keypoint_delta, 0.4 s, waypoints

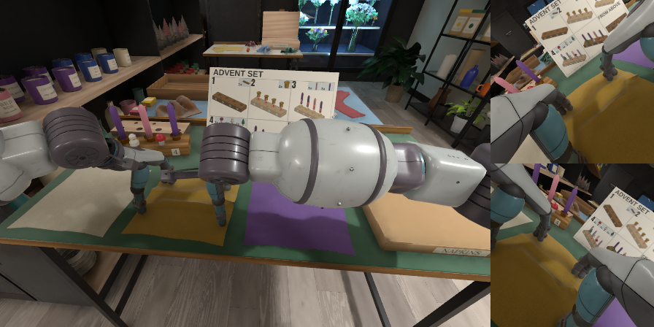R -61 421 395, 0 100 -1, -7 1 100, 100, tips 21 -2 153, 30 118 155, 6 118 155. L -244 419 426, 0 100 -4, -27 -4 -96, 100, tips 21 2 153, 30 -118 155, 6 -118 155. Base. Head 4 37. Camera 447, 0 60 80, 100 0 0

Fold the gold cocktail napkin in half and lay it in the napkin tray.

R500506500t500500500i500500500m500500500 L500506500t500499500i500500500m500499500 B500500500 E500500
